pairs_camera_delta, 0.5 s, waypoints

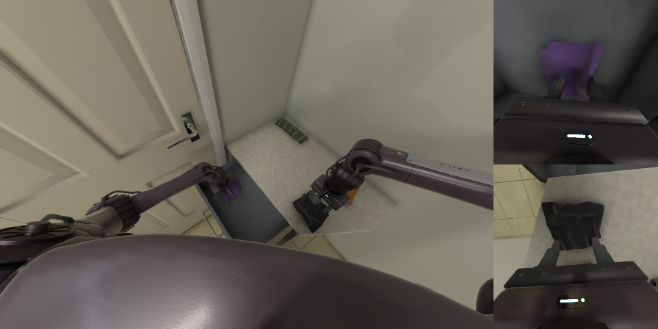R 277 143 632, 0 54 84, -59 -68 43, 62. L -113 128 873, 2 35 94, -80 57 -19, 43. Base. Head 9 57. Camera 1487, 0 -54 -84

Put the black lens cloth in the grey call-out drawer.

R: position x=+0 y=+0 z=+0 | L: position x=+13 y=-49 z=-92 rotation rx=+3.2 ry=+5.3 rz=-3.0 | base forward=+0 left=+0 turn_left=+0.0
